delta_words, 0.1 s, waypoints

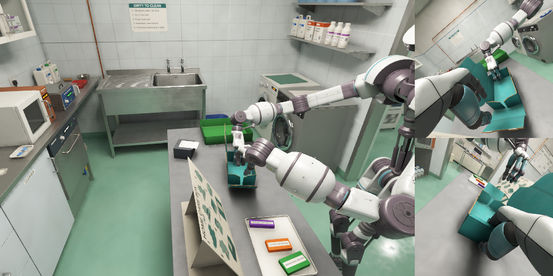R 191 823 1188, -4 99 -12, -13 -12 -98, 4, tips 22 49 151, 30 73 153, 6 75 154. L 175 664 888, -8 97 21, 23 22 -95, 37, tips 21 -29 153, 30 -87 155, 6 -87 154. Base. Camera 843, 0 50 87, 100 -1 0

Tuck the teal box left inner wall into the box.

R down 14 tipaway 1 close 4t502519492i499487495m500492496 L left 10 down 20 near 40 tipaway 0 close 3t500500500i500502500m500501500 B500500500
